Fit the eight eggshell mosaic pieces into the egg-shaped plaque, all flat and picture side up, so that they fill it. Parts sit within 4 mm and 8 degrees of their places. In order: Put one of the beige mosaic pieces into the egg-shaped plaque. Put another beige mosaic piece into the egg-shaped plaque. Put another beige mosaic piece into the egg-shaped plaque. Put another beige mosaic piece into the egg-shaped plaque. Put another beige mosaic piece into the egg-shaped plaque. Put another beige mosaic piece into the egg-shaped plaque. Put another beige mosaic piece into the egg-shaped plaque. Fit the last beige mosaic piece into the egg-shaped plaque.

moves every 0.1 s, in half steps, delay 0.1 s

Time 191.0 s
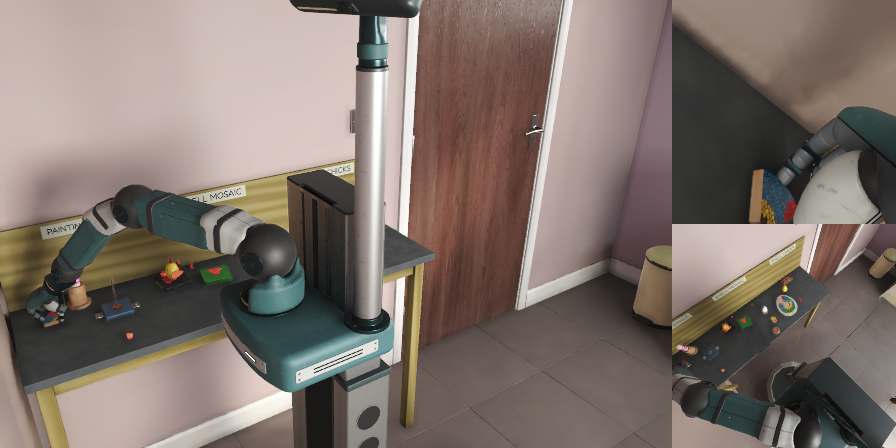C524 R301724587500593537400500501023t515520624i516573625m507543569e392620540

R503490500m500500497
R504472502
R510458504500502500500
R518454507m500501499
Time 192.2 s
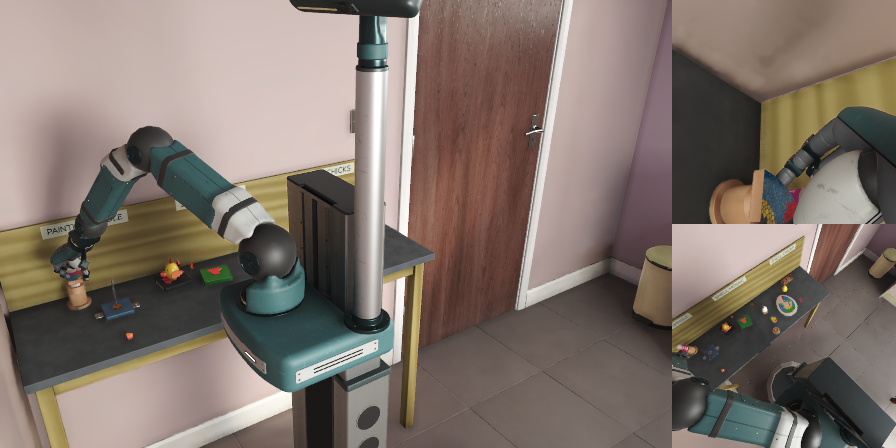C524 R323695597504593537401499511024t515520624i515573625m507544564e406586542

R599492546501516499500
R601498547501516499500
R598500545500516500500
R594500543499516499500
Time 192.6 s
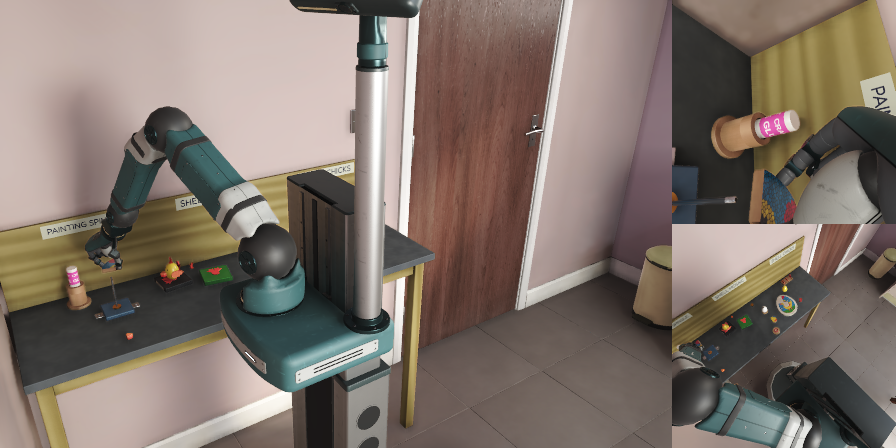C524 R344692607508593537403499523024t515520624i515573625m507544564e415578546

R580500537499514499500
R560500528500510500500
R538500519500506500500
hold
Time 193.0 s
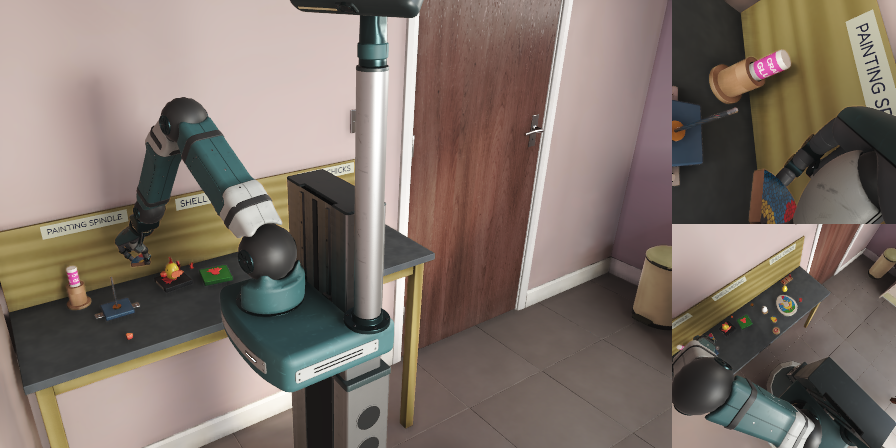C524 R360692614512593535406500533024t515520624i515573625m507544564e422574549

hold
R501500501500500500500
hold
B498500500
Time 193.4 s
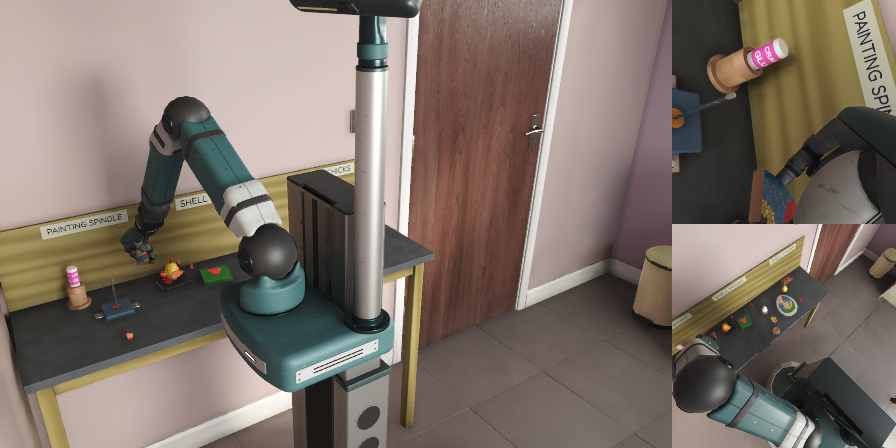C524 R363692616513593535406500534024t515520624i515573625m507544564e423574550

B491500500
B482500500
B472500500
B463500500
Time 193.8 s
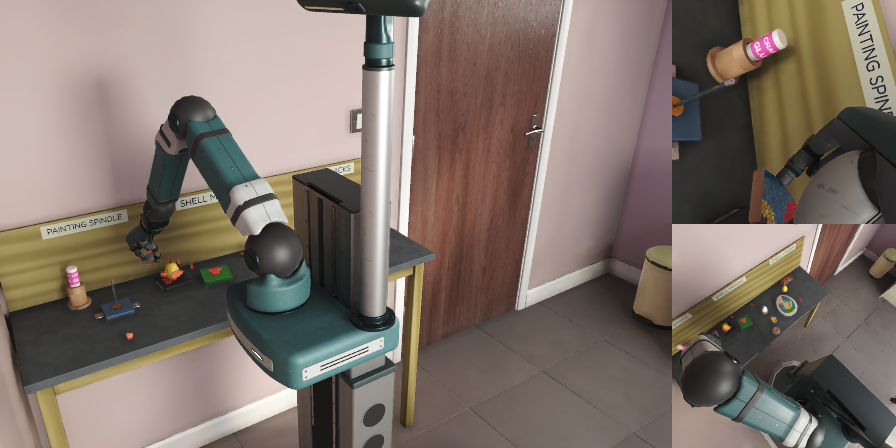C524 R367692619513593535406500534024t515520624i515573625m507544564e426574552

B455500499
B448500499
B442500499
B437500500
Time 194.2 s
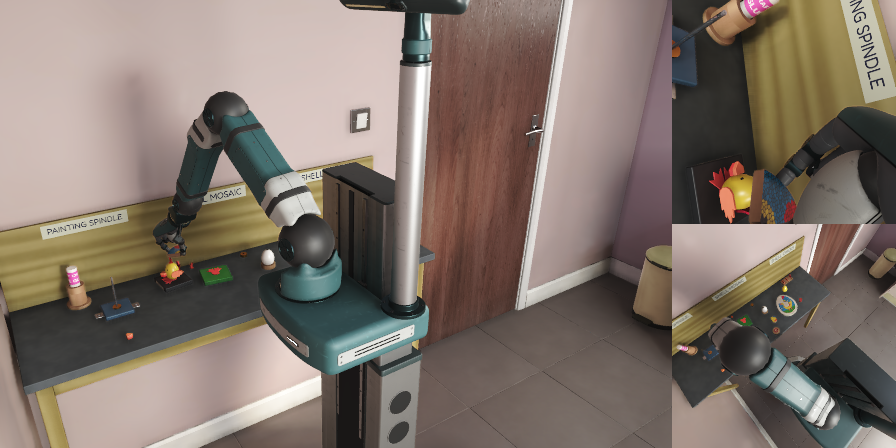C524 R384692630513593535406500534024t515520624i515573625m507544564e442574562

B434500499
B432500499
B431500499
B432500500
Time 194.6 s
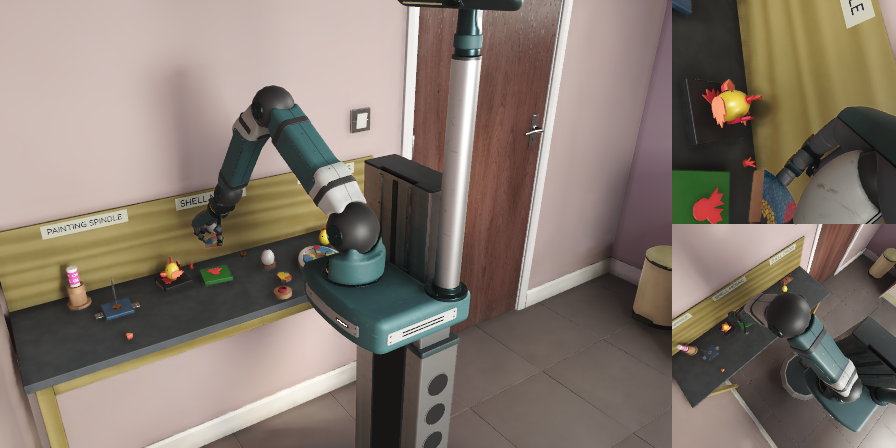C524 R409692646513593535406500534024t515520624i515573625m507544564e466574578

B434500500
B437500499
B441500499
B447500499
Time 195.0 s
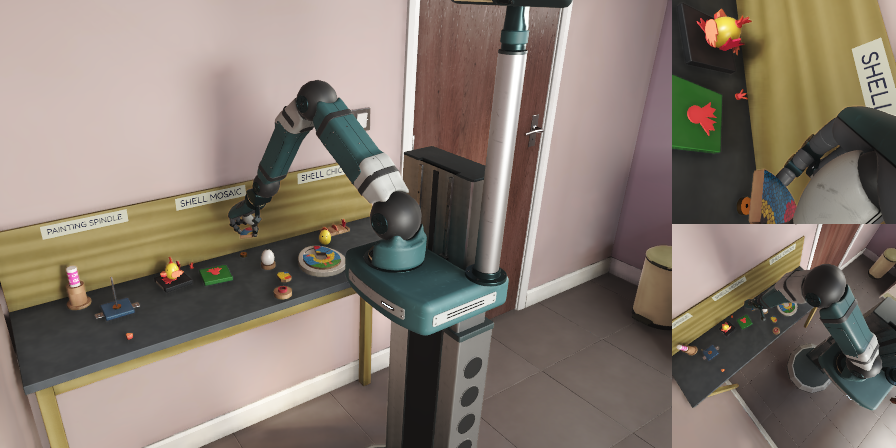C524 R433692661513593535406500535024t515520624i515573625m507544564e490574594

B455500500
B463500500
B472500500
B480500500
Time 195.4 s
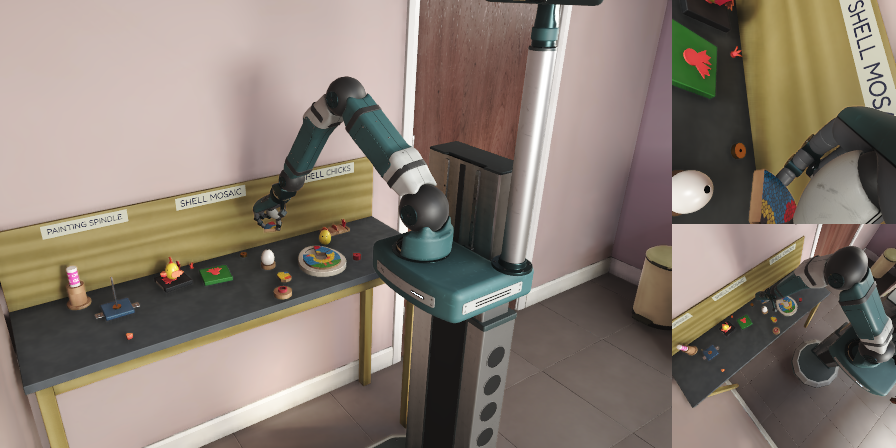C524 R449692672513593535406500535024t515520624i515573625m507544564e507574605

B490500500
hold
hold
R515514505500502500500 B500500500
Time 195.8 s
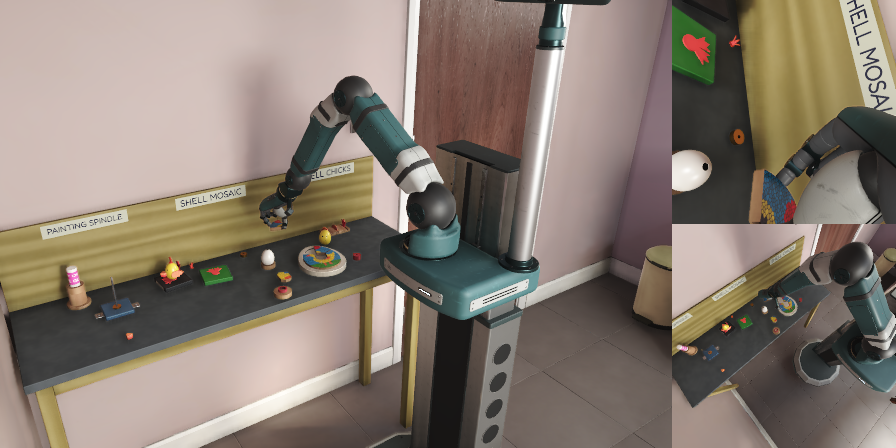C524 R452692673513593535406500535024t515520624i515573625m507544564e512574608

R538530514500506500500
R552544520500508500500
R558550522501510499500
R560552523501510499500
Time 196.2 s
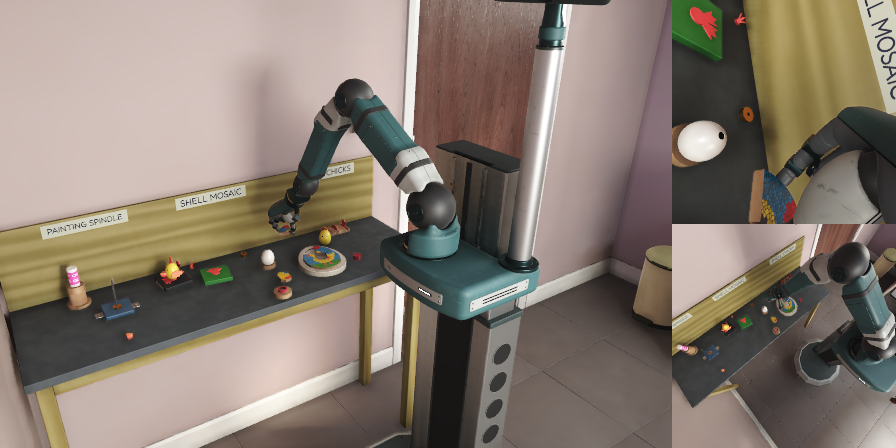C524 R460699677515593535408500539024t515520624i515573625m507544564e513576611

R562550524503510500500
R558548522501510499500
R549542519501508499500
R536532515501506499500
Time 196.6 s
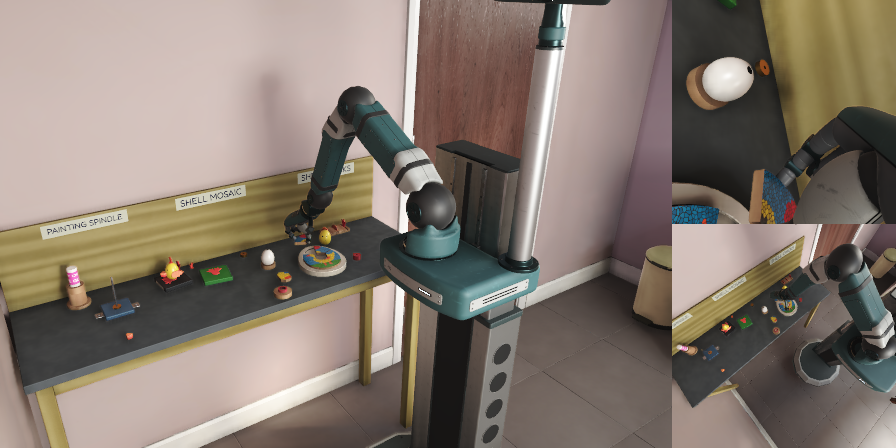C524 R472710682518592534411500546024t515520624i515573625m507544564e515582618

R525528509500504500500
R514524506
R507524502500502500500
R503516500
